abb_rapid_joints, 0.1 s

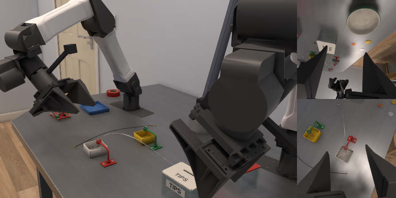R joints 7 31 81 83 45 62, 381 -110 136, -27 68 -68, 89 44 8, 75. L joints -7 17 84 84 62 -100, 399 298 124, -3 -47 -88, 100 -3 -1, 75. Camera 721 465 367, -67 -68 -31, -72 70 3
T_ROB_R: MoveAbsJ [7.1,31.4,81.4,82.7,44.8,62.3], vmax, fine, tool0;
T_ROB_R: g_MoveTo 75.0;
T_ROB_L: MoveAbsJ [-6.7,17.4,83.6,84.2,62.1,-99.6], vmax, fine, tool0;
T_ROB_L: g_MoveTo 75.0;

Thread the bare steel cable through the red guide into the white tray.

Stop;
